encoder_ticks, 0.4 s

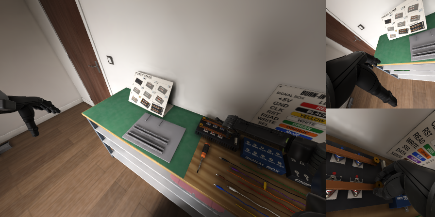R joints 55 68 -78 92 38 -77 107, 494 -483 81, 1 0 -100, 33 -94 0, 13, tips 12 27 105, 20 51 105, 5 53 105, -8 36 47, -18 35 43. L joints 157 85 -130 127 86 -80 42, 425 330 404, 0 0 -100, -100 0 0, 81, tips 13 10 103, 18 -89 104, 3 -90 105, -11 -90 102, -24 -88 86. Torso joints 837. Base. Camera 137 -12 664, 75 -10 -65, -13 -99 0
2671,2818,1157,3089,2478,1174,3271,13,12,27,105,20,51,105,5,53,105,-8,36,47,-18,35,43,3830,3009,567,3493,3023,1139,2525,81,13,10,103,18,-89,104,3,-90,105,-11,-90,102,-24,-88,86,837,0,0,2048

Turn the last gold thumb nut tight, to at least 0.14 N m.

2660,2867,1148,3124,2459,1296,3152,15,12,25,105,20,52,105,5,55,106,-8,36,47,-18,34,43,3829,3009,567,3494,3023,1139,2525,81,13,10,103,18,-89,104,3,-90,105,-11,-90,102,-24,-88,86,837,0,0,2048
